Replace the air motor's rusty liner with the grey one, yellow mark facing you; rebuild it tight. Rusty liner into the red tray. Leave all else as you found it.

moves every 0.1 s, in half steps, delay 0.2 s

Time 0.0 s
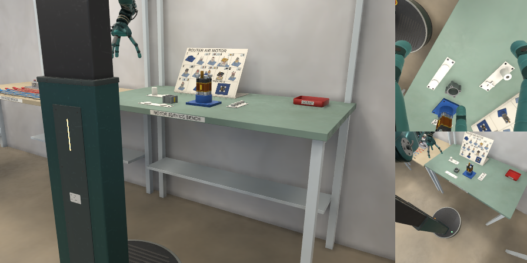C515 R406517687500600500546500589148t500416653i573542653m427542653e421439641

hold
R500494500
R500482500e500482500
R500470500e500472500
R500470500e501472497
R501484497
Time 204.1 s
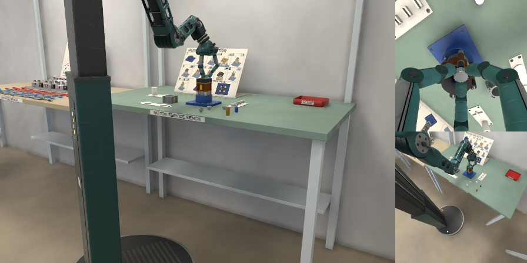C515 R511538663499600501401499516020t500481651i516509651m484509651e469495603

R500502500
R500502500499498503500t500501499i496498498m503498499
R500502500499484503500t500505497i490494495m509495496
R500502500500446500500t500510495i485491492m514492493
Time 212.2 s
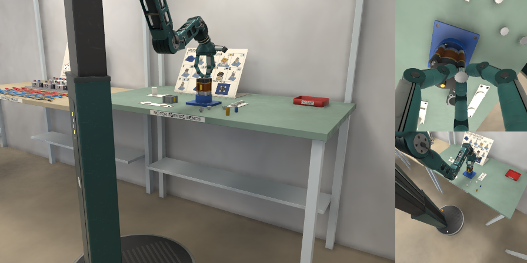C515 R511539663500600500429500430017t500484651i515509652m486508651e469500594

R502498499500504500500t500505498i493496497m507495497
R502498499500510500500t500499500i501500500m500500501
R501498497498536501500m499500500
R501500497499580503500t500498500i501501500m499501499
R500500500500612500500i502501500
R501496502500624500500
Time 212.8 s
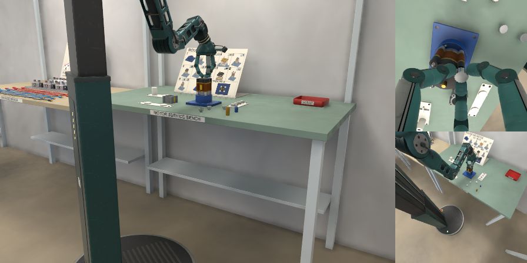C515 R511538662500600500421500438019t500482651i515509652m484509653e469499595

R499494504499626498500
R501498502500626500500
R500502500497598499500t500503501i497498501m499501501
R502502499
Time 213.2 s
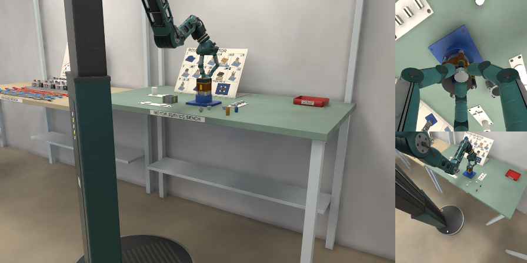C515 R511538663499600501401499516022t500481651i517510652m483510652e469494605

Rt500499501i499500500m500500501
R500500500500494500500t500501499i496497497m505497498
R500502500501466502500t500506496i490494494m510494495
R501502502501422502500m510494495
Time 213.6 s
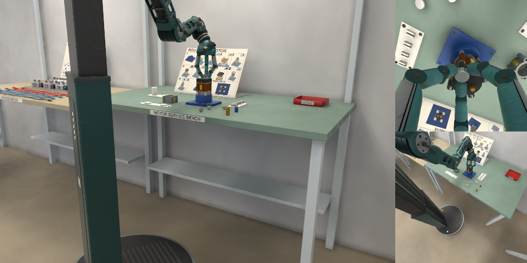C515 R511538662500600500417500556020t500483652i516509653m483510652e472488612

R500500500500388500500t500504498i493496496m507496497
R499498498502376499500t500505498i491495495m507496496
R499500498502374499500t500506497i490494494m509495495
R499500498502372499500t500508496i489493494m511494494
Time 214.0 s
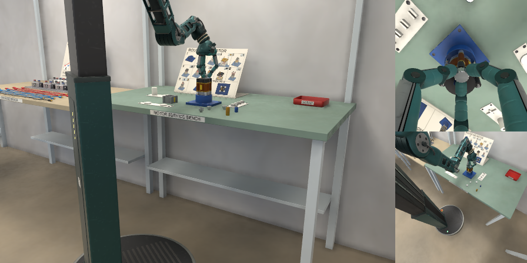C515 R511538663499600499401499513017t500484651i515509651m485508651e469493605

R502498499502402499500t500504498i494497497m506497497
R502498499502456499500t500499500i500500501m500500501
R499498498500522500500i501501500m499501500
R499500498500578500500t500498500i501501500m499501500
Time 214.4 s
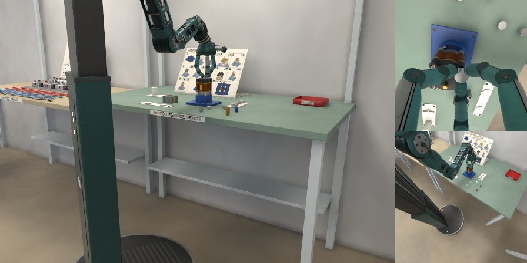C515 R511538663500600500424500436016t500484651i514508651m485509651e469499595

R500500500501614502500
R501498502500626500500
R501496502500626500500
R500498500498626501500
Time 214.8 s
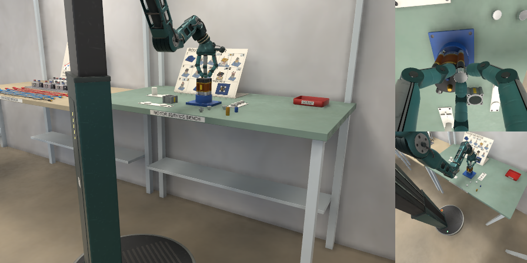C515 R511538662500600500408500461021t500482651i516509652m483510652e468497599

R500500500498600501500t500502502i501501501m503498501
R500502500
R500502500498508501500t500498501i499500500m499500500
R499500498498494501500t500502498i493496497m505497497
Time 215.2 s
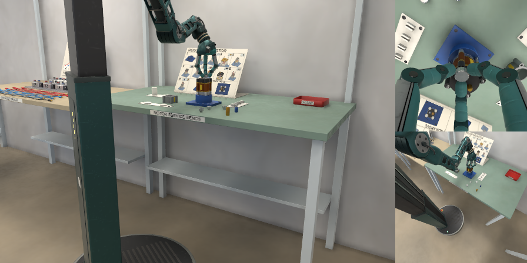C515 R511538663500600501415499552021t500482652i517510652m484509652e471489611

R499500498500468500500t500507496i488493494m510494494
R500500500500422500500t500508495i487493493m512493493
R500500500500386500500
R499500498500374500500t500507496i487493493
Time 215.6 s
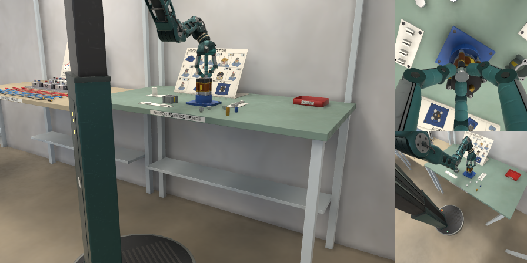C515 R511538663500600500413500549018t500484651i516509652m485508652e471489610

R499498498502374499500t500508496i486492492m512493493
R499498498502374499500t500509496m513493492
R502500499502400499500
R502500499502448499500m513493493
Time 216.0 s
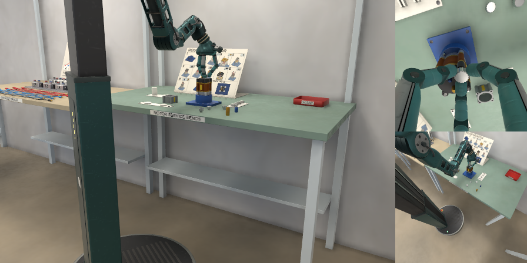C515 R511538663499600499405499469016t500484650i515509651m486508651e468497599

hold
hold
R499502498
hold
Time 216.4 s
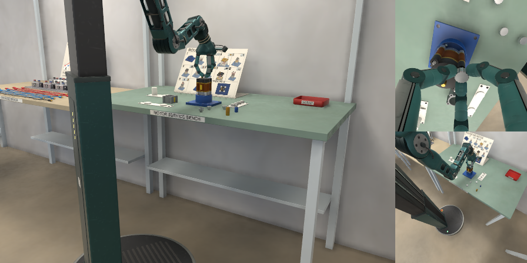C515 R511538663500600500428500430016t500484650i515509651m486508651e469500594

hold
R499502498
R499504498
hold
